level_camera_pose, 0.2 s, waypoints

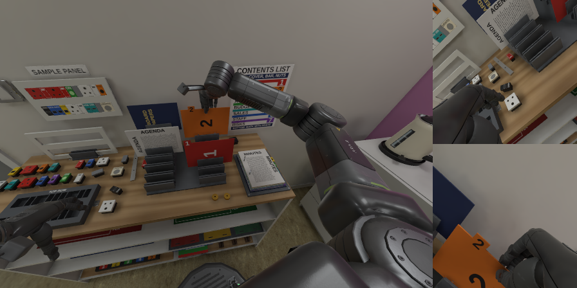R -43 305 550, -3 98 21, -30 -21 93, 0, tips 16 41 123, 21 52 126, 3 51 124, -12 49 122, -27 48 109. L -392 436 134, 0 100 0, 8 0 -100, 96, tips 15 12 123, 21 -106 124, 4 -106 125, -13 -107 122, -28 -104 102. Base. Camera 579, 1 67 74, 100 -1 0
R489576387497598521470479593000t500500500i500500500m500500500r500500500l500500500 L402609284500600500508500400096t500500500i500500500m500500500r500500500l500500500 B500500500

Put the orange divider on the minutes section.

R491567387496599510473489596000t505534480i498476488m501491495r500494497
